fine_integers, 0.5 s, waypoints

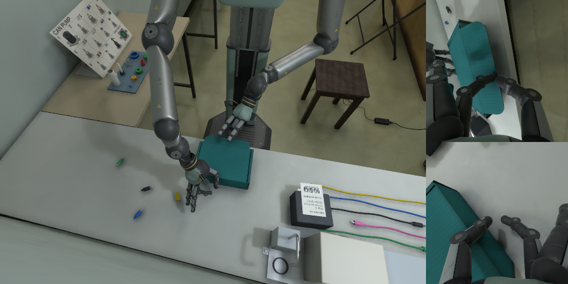R 690 -21 53, 20 49 -85, 81 -57 -14, 14, tips 0 -18 145, 23 102 129, 0 15 147, -23 103 129. L 438 11 52, 67 -30 -68, -62 28 -73, 0, tips 0 7 140, 23 -92 138, 0 -10 146, -23 -89 139. Base. Camera 939 74 837, -49 -15 -86, -22 97 -4
69027,-2086,5292,-24283,-11987,-5834,1448,0,-1751,14532,2303,10220,12920,0,1467,14672,-2303,10267,12906,43767,1086,5170,-13847,21302,-9243,0,0,701,14027,2303,-9228,13767,0,-1039,14613,-2303,-8891,13917,0,0,0

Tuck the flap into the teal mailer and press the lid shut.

69085,-2030,5259,-24286,-11999,-5867,1366,0,-1672,14542,2303,10166,12963,0,1459,14677,-2303,10184,12969,44213,1176,3736,-13882,21344,-9189,0,0,408,14086,2303,-8779,14051,0,471,14005,-2303,-8243,14320,9,3,1
